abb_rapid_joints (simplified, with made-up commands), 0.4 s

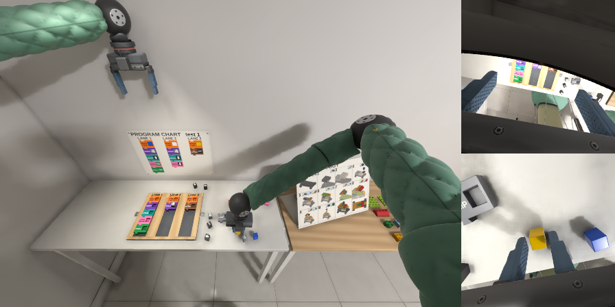R joints 88 26 -128 126 -117 61 -70, 481 -34 31, 0 0 -100, -3 -100 0, 30. L joints 121 55 -104 100 109 -98 44, 756 351 575, 0 0 -100, 0 -100 0, 110. Torso joints 751. Camera 150 3 761, 77 0 -63, 0 -100 0
T_ROB_R: MoveAbsJ [88.2,26.1,-127.7,125.9,-117.0,60.9,-70.4], v10, fine, tool0;
T_ROB_R: g_MoveTo 29.9;
T_ROB_L: MoveAbsJ [120.5,55.3,-103.6,100.2,108.6,-98.4,44.2], v10, fine, tool0;
T_ROB_L: g_MoveTo 110.0;
Set_torso [750.7];

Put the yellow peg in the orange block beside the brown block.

T_ROB_R: MoveAbsJ [87.8,26.1,-127.8,125.6,-117.3,60.9,-70.4], v20, fine, tool0;
